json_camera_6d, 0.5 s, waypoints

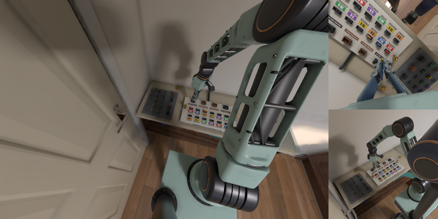R 207 -79 738, -1 54 84, -77 53 -35, 3. Base. Camera 702, 0 -54 -84
{"arm": {"position": [0.207, -0.079, 0.738], "rotation": [0.635, 0.655, -0.409, -0.772, 0.532, -0.346], "gripper": 0.003}, "base": [0.000, 0.000, 0.000]}

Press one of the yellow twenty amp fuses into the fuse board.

{"arm": {"position": [0.329, -0.017, 0.727], "rotation": [0.947, 0.274, -0.166, -0.320, 0.799, -0.509], "gripper": 0.000}, "base": [0.000, 0.000, 0.000]}
